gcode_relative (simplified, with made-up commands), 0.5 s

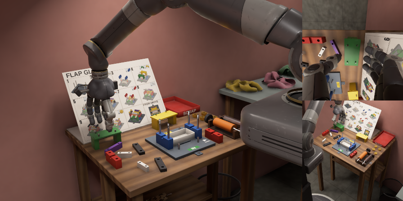R 746 175 98, 3 0 -100, 99 -16 3, 67, tips 0 -46 176, 30 45 178, 0 44 178, -30 44 178. Base. Camera -238 735 547, 74 -60 -32, -64 -77 -4

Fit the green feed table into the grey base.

G91 G1 X0.0 Y-3.0 Z-32.9 A0.0 B0.0 C0.0 S67.7
